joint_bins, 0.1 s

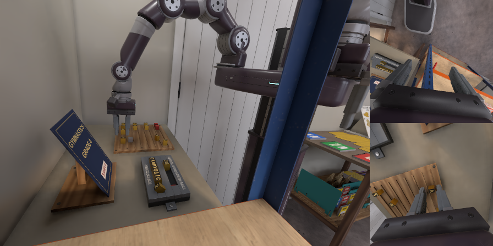R joints 15 52 36 65 0 27 99, 481 -303 916, -1 0 -100, 91 -41 -1, 28. L joints 5 4 20 142 0 14 -5, 269 208 1111, 0 0 -100, 0 100 0, 94. Torso joints 877. Base. Camera 672 307 1166, -60 -74 -30, -79 60 11

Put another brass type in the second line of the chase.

128 131 128 126 128 127 128 76 128 128 128 128 128 128 128 255 128 128 128 128
